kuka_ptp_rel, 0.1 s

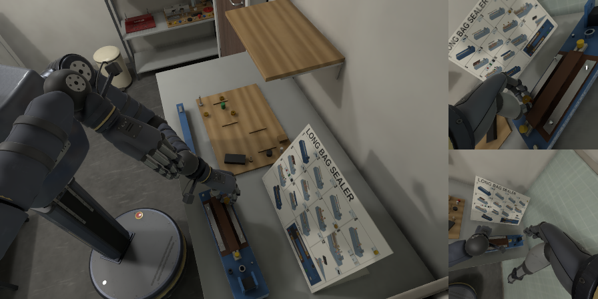R joints 116 15 -82 111 81 -98 94, 440 30 439, 0 0 -100, 100 0 0, 96, tips 15 -12 123, 21 106 124, 4 106 125, -13 107 122, -28 104 102. L joints 24 17 -35 105 0 -90 47, 546 135 90, 0 1 -100, -98 -21 0, 11, tips 19 -33 124, 26 -61 126, 5 -57 124, -10 -43 56, -22 -42 51. Torso joints 809. Camera 728 -245 931, -24 55 -80, 95 30 -8

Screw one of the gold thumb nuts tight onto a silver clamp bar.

L: GRIP(9.6)
L: SET_thumb({thumb_x 1.6, thumb_y 7.6, thumb_z 2.5})
L: SET_index({index_x 1.4, index_y -5.2, index_z 1.5})
L: SET_middle({middle_x -0.5, middle_y -3.0, middle_z 1.0})
